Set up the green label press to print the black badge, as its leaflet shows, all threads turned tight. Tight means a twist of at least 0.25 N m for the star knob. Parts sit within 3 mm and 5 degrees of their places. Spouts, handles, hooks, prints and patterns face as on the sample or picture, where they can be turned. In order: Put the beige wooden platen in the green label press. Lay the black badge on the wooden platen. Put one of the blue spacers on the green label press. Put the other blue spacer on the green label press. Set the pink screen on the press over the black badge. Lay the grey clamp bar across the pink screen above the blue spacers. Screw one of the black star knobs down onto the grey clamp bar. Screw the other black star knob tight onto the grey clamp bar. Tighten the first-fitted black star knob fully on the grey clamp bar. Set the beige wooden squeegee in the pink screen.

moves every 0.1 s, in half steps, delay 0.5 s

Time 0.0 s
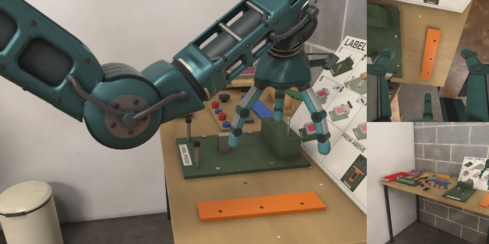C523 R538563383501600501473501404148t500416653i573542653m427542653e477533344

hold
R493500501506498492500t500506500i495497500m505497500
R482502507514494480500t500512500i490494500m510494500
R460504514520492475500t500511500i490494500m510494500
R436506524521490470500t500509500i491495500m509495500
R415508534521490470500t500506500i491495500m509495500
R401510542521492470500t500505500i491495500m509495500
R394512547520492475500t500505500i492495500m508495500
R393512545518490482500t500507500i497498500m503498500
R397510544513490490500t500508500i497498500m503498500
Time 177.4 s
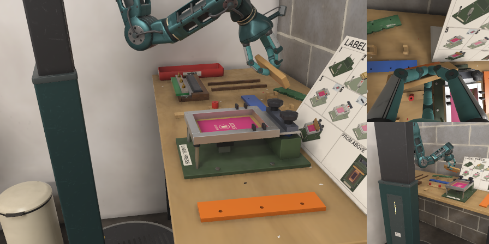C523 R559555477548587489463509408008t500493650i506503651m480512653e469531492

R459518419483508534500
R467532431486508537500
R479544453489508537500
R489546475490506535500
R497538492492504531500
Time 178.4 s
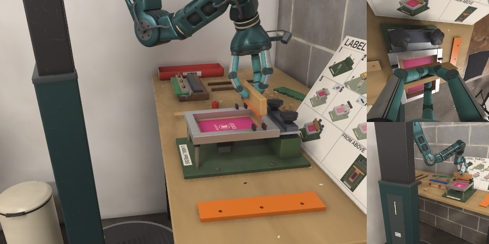C523 R539562438505593464460468414008t500493650i506503651m480512653e478527479

R499500501
R499504501
R499508501500498500500
R499510501
R497510500
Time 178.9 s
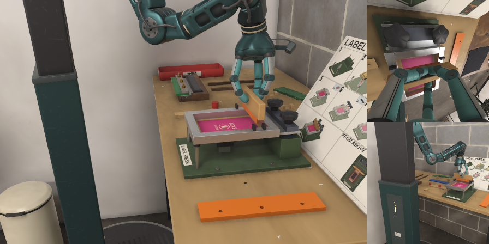C523 R539564438497592461462463415008t500493650i506503651m480512653e482526479

R499510501
R500512500
R500512500
R500510500
R499510501
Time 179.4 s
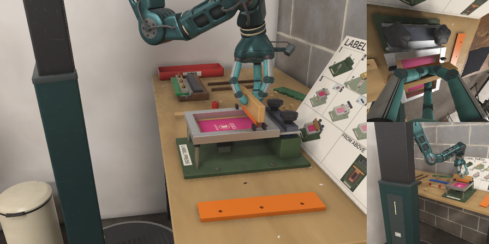C523 R539566438497592461462463415008t500493650i506503651m480512653e481526479

R499510501
R500510500
R500508500
R500506500
hold
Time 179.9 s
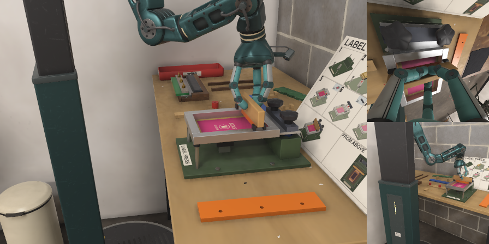C523 R539569438497592461462463415008t500493650i506503651m480512653e480526480

hold
R500500500t500506496i487493490m520489489
Rt500494500i500500497m510494495
R500498500t500481503i516509501m498501499
R500496500t500478503i521512502m493504499
R500490500t500480502i521512502m492505499
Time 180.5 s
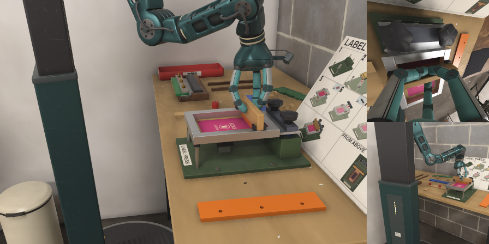C523 R539571438497592461462463415008t500493650i506503651m480512653e480527480

R500480500t500491500i512507501m494503500
R500464500t500498500i504502500
R500450500500500497500
R504450499501502493500i499499500m500500501
R508458494503504486500
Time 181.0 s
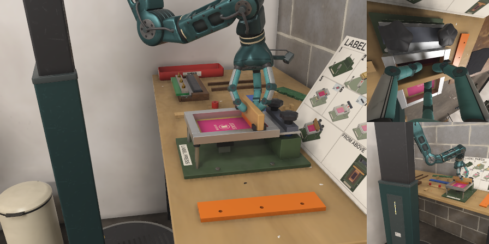C523 R539570438497592461462463415035t500473652i521512652m476514652e480527480

R524462484507506476500
R540460477508506469500
R547458476507508470500
R541456482507510476500
R523454494507512479500
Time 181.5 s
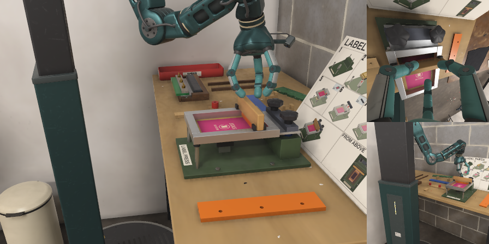C523 R539560438500593462460465415047t500469652i528516652m472516653e481526479

R500452511507512482500
R483454523508512483500
R475458525510512484500
R479472521510512487500
R487484513508510492500
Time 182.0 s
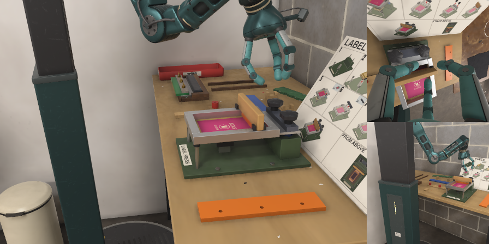C523 R549549433519593468448482417046t500469652i527516652m472516653e483524474

R496494504507506496500
hold
R503500500500502500500
hold
hold
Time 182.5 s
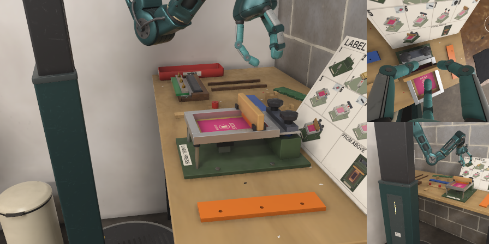C523 R545539438529592473438496422046t500469652i527516652m472516653e479526475

hold
hold
hold
hold
hold
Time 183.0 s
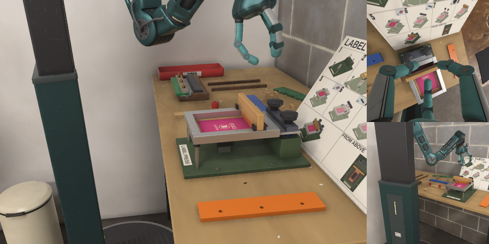C523 R545539439529592474436499423046t500469652i527516652m472516653e478526475

hold
hold
hold
hold
hold
